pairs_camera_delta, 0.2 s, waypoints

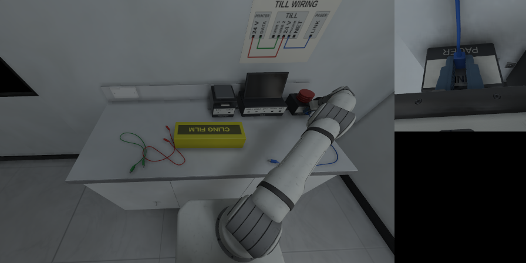R 684 -127 917, -1 20 98, -100 3 -2, 15. Base. Head -1 50. Camera 1467, 0 -64 -77

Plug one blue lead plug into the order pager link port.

position x=+0 y=+0 z=-1 rotation rx=-0.1 ry=+0.0 rz=+0.0 grip=+15 | base forward=+0 left=+0 turn_left=+0.0
